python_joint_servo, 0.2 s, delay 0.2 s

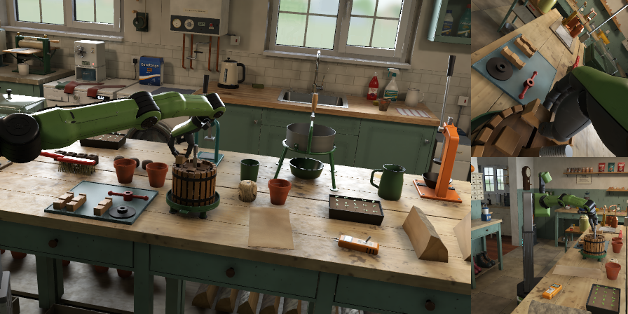R joints -50 108 25 93 54, 366 -670 216, 18 -9 -98, 51 86 2, 21, tips 15 30 124, 23 66 125, 6 66 125, -10 43 56. Torso joints 720. Base. Camera -1182 -259 766, 88 -35 -33, -35 -94 7
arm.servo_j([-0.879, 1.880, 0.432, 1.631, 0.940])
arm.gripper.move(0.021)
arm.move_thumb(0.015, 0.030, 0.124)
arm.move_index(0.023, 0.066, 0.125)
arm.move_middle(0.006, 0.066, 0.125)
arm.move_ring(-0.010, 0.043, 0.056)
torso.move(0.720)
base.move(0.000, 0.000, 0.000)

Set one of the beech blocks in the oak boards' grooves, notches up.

arm.servo_j([-0.893, 1.870, 0.427, 1.611, 0.923])
arm.gripper.move(0.006)
arm.move_thumb(0.016, 0.043, 0.120)
arm.move_index(0.023, 0.059, 0.123)
arm.move_middle(0.006, 0.061, 0.123)
